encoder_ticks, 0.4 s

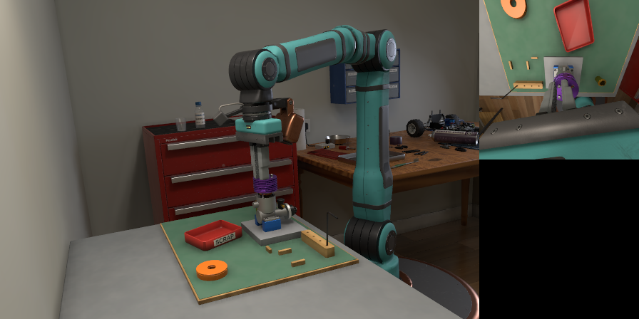R joints -29 -8 106 0 82 -167, 512 251 158, 0 0 -100, 28 -96 0, 11. Camera 803 1072 372, -28 -94 -20, -95 30 -8
1718,1961,3251,2050,2979,147,11

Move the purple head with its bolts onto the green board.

1722,1947,3227,2050,3017,163,11
